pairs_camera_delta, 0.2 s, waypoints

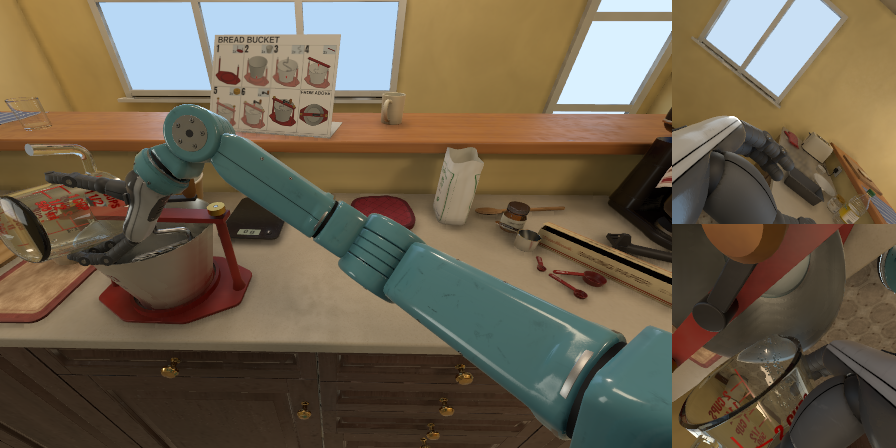R -364 -9 372, -99 5 -11, 1 94 35, 94, tips 15 -8 124, 21 104 125, 4 99 126. L -589 7 120, -44 -38 81, 89 -26 37, 50, tips 15 -14 124, 24 -79 125, 6 -79 125. Base. Head -27 35. Camera 454, 0 -82 -57

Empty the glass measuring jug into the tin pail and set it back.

R: position x=+0 y=-1 z=-1 rotation rx=+0.0 ry=-0.1 rz=+0.1 grip=-15 thumb thumb_x=+1 thumb_y=+42 thumb_z=+2 index index_x=-2 index_y=-27 index_z=+5 middle middle_x=+0 middle_y=-18 middle_z=-1 | L: position x=+0 y=+0 z=+0 grip=+1 thumb thumb_x=+0 thumb_y=+0 thumb_z=+0 index index_x=+0 index_y=+0 index_z=+0 middle middle_x=+0 middle_y=+0 middle_z=+0 | base forward=+0 left=+0 turn_left=+0.0 | head pan=+0.1 tilt=+0.1
